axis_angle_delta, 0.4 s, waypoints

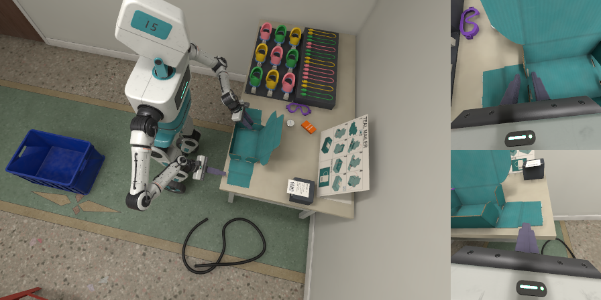R 397 -225 809, 84 17 -51, 4 -97 -25, 0. L 484 110 834, 56 2 -83, 3 -100 0, 32. Base. Camera 491 -687 2159, -8 41 -91, 97 24 2

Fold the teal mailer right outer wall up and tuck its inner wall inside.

right position: 0.0 0.0 0.0; gripper: 0.4
left position: 0.2 -0.3 -0.7; rotation: -0.23 0.38 0.90 0.2; gripper: 2.1
base: 0.0 0.0 0.0
